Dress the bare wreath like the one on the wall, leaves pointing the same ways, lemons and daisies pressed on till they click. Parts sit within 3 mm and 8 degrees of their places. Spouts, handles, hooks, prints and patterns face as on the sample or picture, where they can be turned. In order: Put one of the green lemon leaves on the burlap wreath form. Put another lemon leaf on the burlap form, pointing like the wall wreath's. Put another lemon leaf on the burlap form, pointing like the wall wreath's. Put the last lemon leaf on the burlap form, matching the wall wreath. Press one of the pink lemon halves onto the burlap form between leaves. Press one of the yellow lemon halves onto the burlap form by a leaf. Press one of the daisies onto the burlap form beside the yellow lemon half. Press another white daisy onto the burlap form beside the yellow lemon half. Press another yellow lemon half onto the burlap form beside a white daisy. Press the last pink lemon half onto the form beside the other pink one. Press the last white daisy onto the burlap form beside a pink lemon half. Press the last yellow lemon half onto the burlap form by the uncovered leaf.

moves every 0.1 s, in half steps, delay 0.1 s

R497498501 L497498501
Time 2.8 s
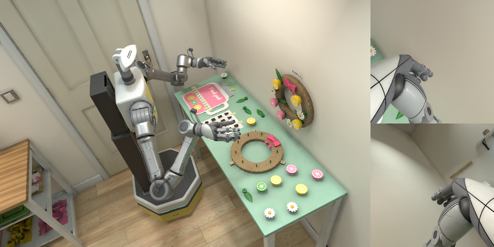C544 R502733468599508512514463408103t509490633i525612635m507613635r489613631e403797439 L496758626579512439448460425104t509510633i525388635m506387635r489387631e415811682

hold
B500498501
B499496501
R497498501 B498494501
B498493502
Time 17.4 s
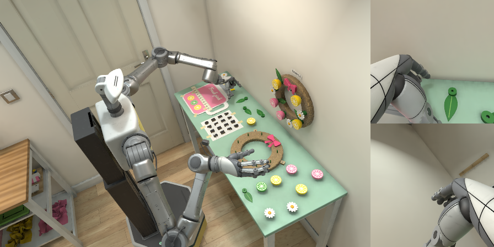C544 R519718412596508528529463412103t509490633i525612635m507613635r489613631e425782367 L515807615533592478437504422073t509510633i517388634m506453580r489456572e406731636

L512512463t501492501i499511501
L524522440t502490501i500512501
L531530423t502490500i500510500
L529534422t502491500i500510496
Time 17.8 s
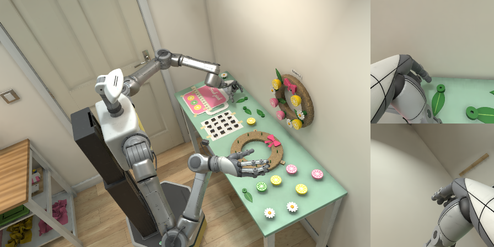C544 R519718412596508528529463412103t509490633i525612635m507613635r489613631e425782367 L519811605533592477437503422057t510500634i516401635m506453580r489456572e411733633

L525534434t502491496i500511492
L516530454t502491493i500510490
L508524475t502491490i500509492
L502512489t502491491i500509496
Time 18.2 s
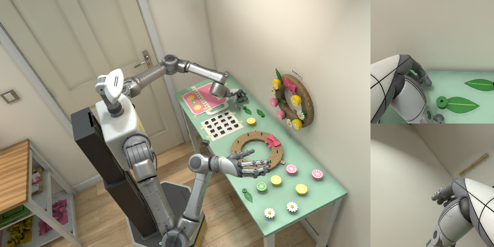C544 R519719412596508528529463412103t509490633i525612635m507613635r489613631e425782367 L524818593533592478437503422036t513487629i516416626m506453580r489456572e420739624

Lt502490495i500504499
Li500503500
Lt499497502i501507498m500500499r500500499
Lt499506502i500501500m500499500
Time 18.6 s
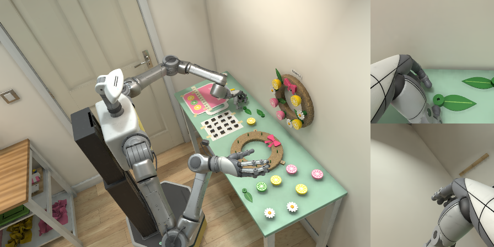C544 R519718412596508528529463412103t509490633i525612635m507613635r489613631e425782367 L524819592533592478437504422023t515477622i517422624m506453580r489456572e421741623

Lt500503499
L498498503t500499498m500500501
Lr500500501
Li500501500
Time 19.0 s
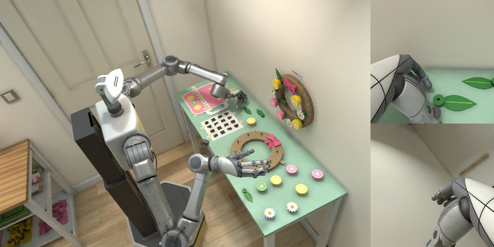C544 R519718412596508528529463412103t509490633i525612635m507613635r489613631e425782367 L524819592533592478437504422025t515479622i517423624m507453580r489456571e421740623

Lt501489498i502512496m500500498r500500499
Lt500499500i500501500m501500500r500501500
Lt500500501i499497501m500500501r500501500
L500502500i499494502m500500501r500500501
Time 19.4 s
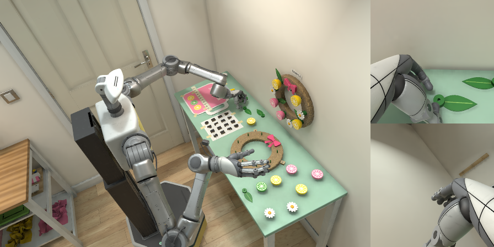C544 R519718412596508528529463412103t509490633i525612635m507613635r489613631e425782367 L524819592533592478437504422017t516474622i518428623m507453580r489457571e421740623

L501510498
L502518497
L506522494
L506520494499500497500t501495500i501504500
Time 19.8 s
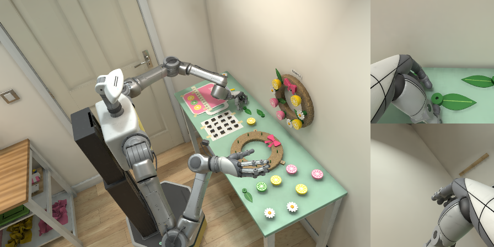C544 R519718412596508528529463412103t509490633i525612635m507613635r489613631e425782367 L525822592533592478437503422021t515476623i517424624m507453580r489457572e422742622

L504514498t501492500i501507500
L501506498t501494500i500505500
L498504499500500500500t501495500i500505500
Lt501495500i501505500
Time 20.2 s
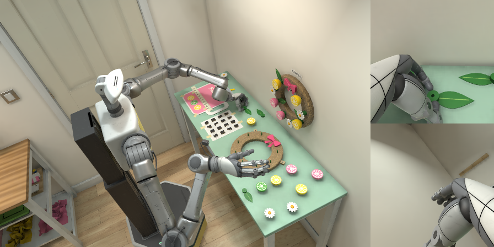C544 R519718412596508528529463412103t509490633i525612635m507613635r489613631e425782367 L526825591534591477437504422012t516469622i518429624m507453580r489457572e423744621

Lt500497499i500503499r500500499
Lt500495499i501505498m500500497r500500497
Lt500493498i501507496r500500497
Lt500493498i501507497m500500496r500500497
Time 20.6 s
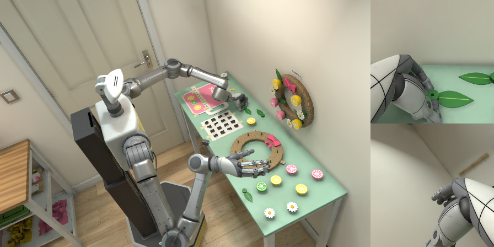C544 R519719412596508528529463412103t509490633i525612635m507613635r489613631e425782367 L526825591534591477437504422008t517467622i518432623m507453578r489457570e423745621

L497490498t500493498m500500497r500500497
L495474493500496500500t500493499m500500497r500500497
L492458474500492500500t500494499i501505498m500500497r500500497
L483450446500488500500t500497499i500503499m500500497r500499497
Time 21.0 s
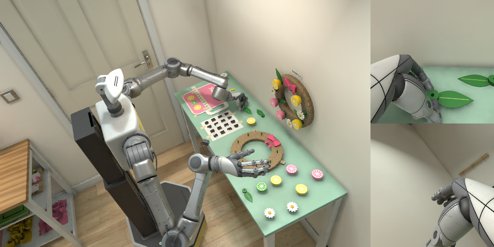C544 R519718412596508528529463412103t509490633i525612635m507613635r489613631e425782367 L526822589534591478439504421007t517466622i518433623m507453574r489457566e423743621

L477452421500484500500t500497499m500500497
L474460406500484500500t500496499m500499498r500499498
L473470400500484500500t500495499i501505499m500499498r500499498
L473474396500484500500t500494498i501505498m500499498r500499498
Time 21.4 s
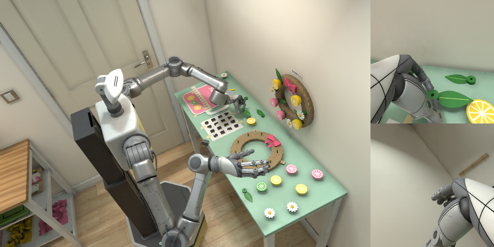C544 R519719412596508528529463412103t509490633i525612635m507613635r489613631e425782367 L521813572537591482448504415008t517467622i518432623m507453571r489455563e428739616

L469478394499484502500t500493499i501506498m500499498r500499498
L469482394501484503500t500493498i501507497r500499499
L469484394502484501500t500493498m500500499r500499499
L471486392500484500500t500492498m500500499
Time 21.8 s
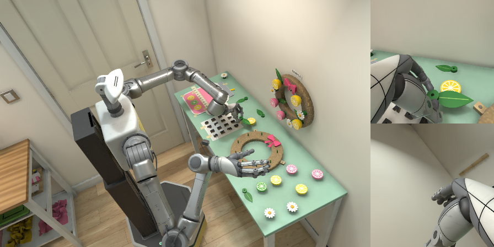C544 R519718412596508528529463412103t509490633i525612635m507613635r489613631e425782367 L515809550538591486459504409008t517466622i518432623m507451569r489454561e437739604

L471490395499484502500t500493498
L469496394499484502500e540490400
L472500402500484500500e539470391
L475506416500484500500e528484401
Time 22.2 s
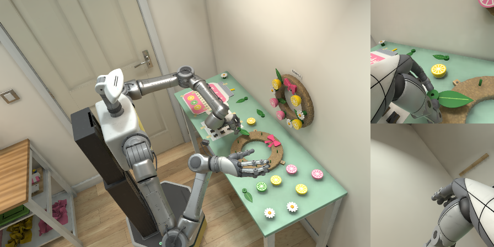C544 R519718412596508528529463412103t509490633i525612635m507613635r489613631e425782367 L509807527540591491470503405008t517466622i518432623m507451568r489453560e446739584

L481514438500486500500
L488520465500490500500
L495518485t500494498i501506498e504506470
Lt500496499i500504499
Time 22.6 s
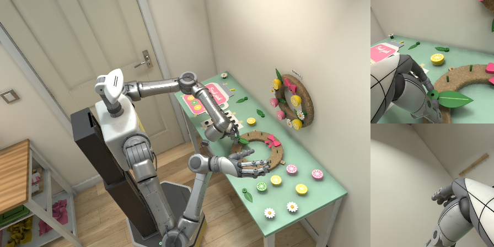C544 R519719412596508528529463412103t509490633i525612635m507613635r489613631e425782367 L506811516540591495479504402008t517466622i518432623m507451568r489453560e450738568

Lt500497499m500500502r500501501
Li501503499m500501503r500501502
L497498501t500497499m500501503r500501503
L496498500498498499500m500501502
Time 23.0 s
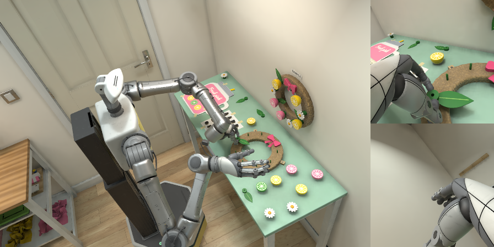C544 R519718412596508528529463412103t509490633i525612635m507613635r489613631e425782367 L506812516540591495479504402008t517466622i518432624m507452570r489454562e450738567

L496500500498496496500i500503499m500500502r500501502
L496502500m500500502
L496504500500498496500r500500501
L496504500
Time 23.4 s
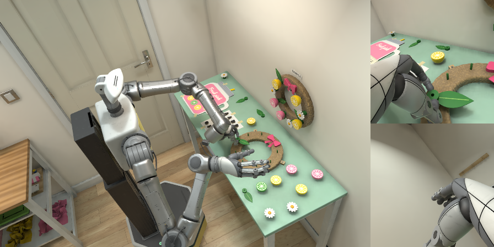C544 R519718412596508528529463412103t509490633i525612635m507613635r489613631e425782367 L506812515542591495481503402008t517467622i518432624m507453573r489455564e450738567

L497506501
L497510501
L497514501
L497516501r500500501
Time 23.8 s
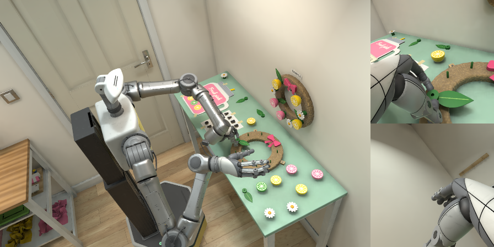C544 R519718412596508528529463412103t509490633i525612635m507613635r489613631e425782367 L506814515543590495482504402008t517466622i518432624m507453573r489455565e450740566

L497516501t500498500m500500501
L497512501
L497508501
L497506501
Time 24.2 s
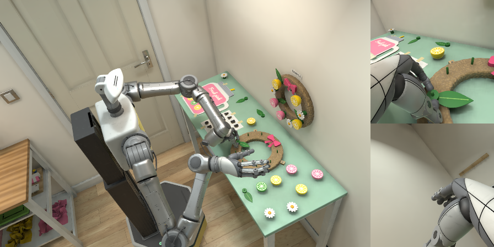C544 R519718412596508528529463412103t509490633i525612635m507613635r489613631e425782367 L506818515543590495481504402008t517467622i518432624m507453574r489455565e450742565

hold
hold
Li500502499
L497496501t500499500i500501500
Lt500501500i500499500
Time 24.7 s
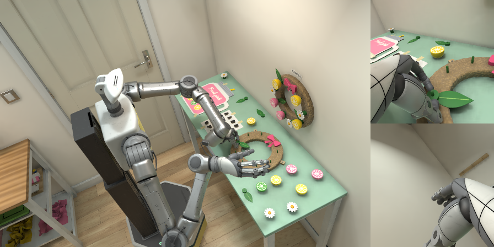C544 R519718412596508528529463412103t509490633i525612635m507613635r489613631e425782367 L506818515543590495481504402008t517467622i518431624m507453574r489455565e450742565

L499494502
Lt500501500i500499500
Lt500501500i500499500
Lt500503500i500497500
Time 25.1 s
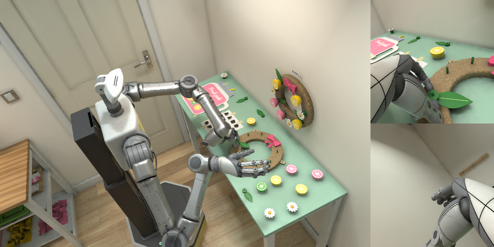C544 R519718412596508528529463412103t509490633i525612635m507613635r489613631e425782367 L506818515543590495481504402010t517468622i518430624m507453574r489455565e450742565

Lt499507500i499494500m500500502r500501502
Lm500500504r500501504
Lm500500505r500501504
Lr500500503
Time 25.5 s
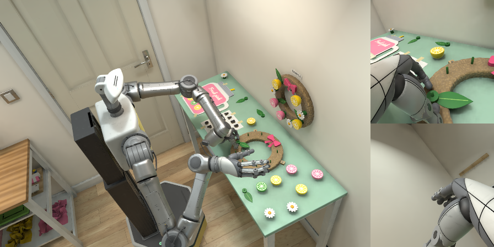C544 R519718412596508528529463412103t509490633i525612635m507613635r489613631e425782367 L506818515543590495481504402019t516474622i517424624m507453577r489456568e450742565

L496486502t500501500i500499499m500500502r500500502
L494466503
L490446517
L487434539
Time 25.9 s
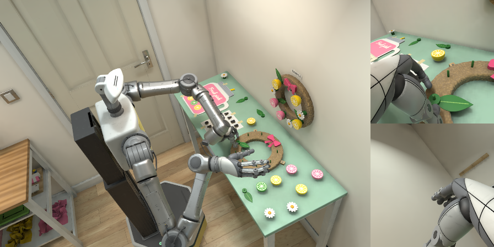C544 R519719412596508528529463412103t509490633i525612635m507613635r489613631e425782367 L505813516543590495481504402021t515475622i517423623m507453580r489456571e450740566

L489444566
L494462594501500503500
L501482609m500500501e474486591
L508496613e469492593
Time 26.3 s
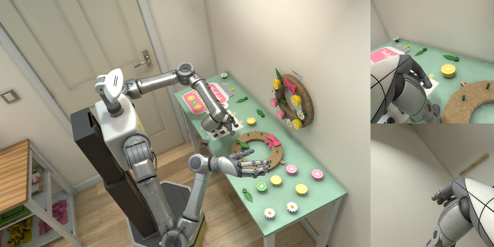C544 R519718412596508528529463412103t509490633i525612635m507613635r489613631e425782367 L504803532543590495481504402021t515475622i517423623m507453580r489456571e448731580

L512506614
L516510611
L519514611
L523516611
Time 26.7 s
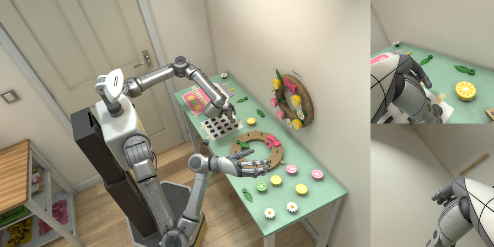C544 R519718412596508528529463412103t509490633i525612635m507613635r489613631e425782367 L508805556542591495481504402021t515475622i517423623m507453580r489456571e441729598

L526518610
L527518608500500500500
L528520607
L531520606500500500500
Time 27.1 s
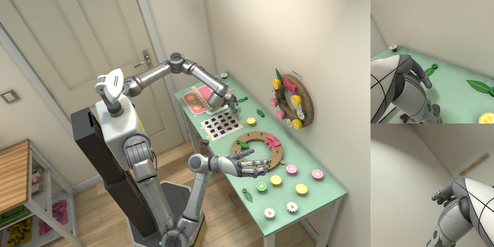C544 R519718412596508528529463412103t509490633i525612635m507613635r489613631e425782367 L514809579542591495481503402021t515475622i517423623m507453581r489456571e433729611

L534522604
L537524603500500500500
L538524594
L536522581500500500500
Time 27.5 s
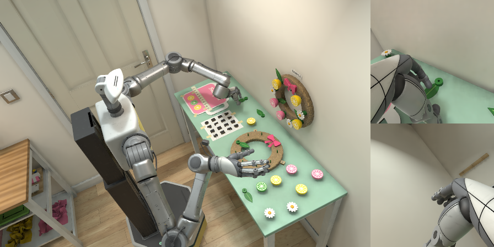C544 R519718412596508528529463412103t509490633i525612635m507613635r489613631e425782367 L522815602541591495481503402021t515475622i517423623m507453581r489456571e428732617

L532518560
L523514539
L512510519
hold
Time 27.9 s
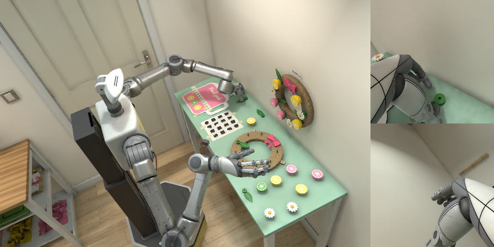C544 R519718412596508528529463412103t509490633i525612635m507613635r489613631e425782367 L528819614540591495481503402021t515475622i517423623m507453581r489456571e428737616

hold
hold
hold
L503506499
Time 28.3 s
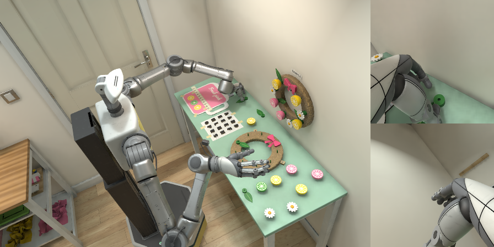C544 R519718412596508528529463412103t509490633i525612635m507613635r489613631e425782367 L529819614541591495481503402021t515475622i517423623m507453581r489456571e428737616

L505516499
L506522497
L508520498503498499500t500498500i500501500
L505516499t501495500i501505500
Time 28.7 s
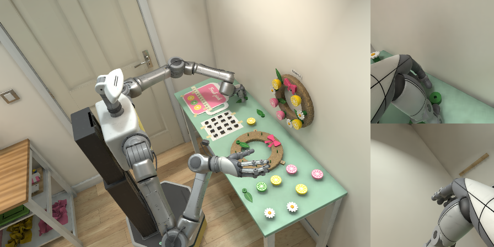C544 R519719412596508528529463412103t509490633i525612635m507613635r489613631e425782367 L531823613540591495481503402021t515475622i517423623m507453581r489456571e430740614

L503512499500500500500t501492500i501508500
Lt501495500i501510501
Lt500496500i500504500
Lt500496500i500504500
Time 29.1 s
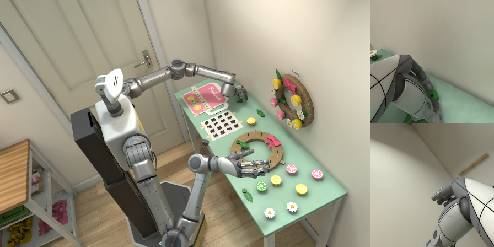C544 R519718412596508528529463412103t509490633i525612635m507613635r489613631e425782367 L532825613540591496481504402010t517469622i518432624m507453581r489456571e431742612

Lt500498500i500502499m500500499
Lt500496499i501505498m500500497r500500498
Lt500493498i501508496m500500496r500500497
L497498501t500493499r500500497
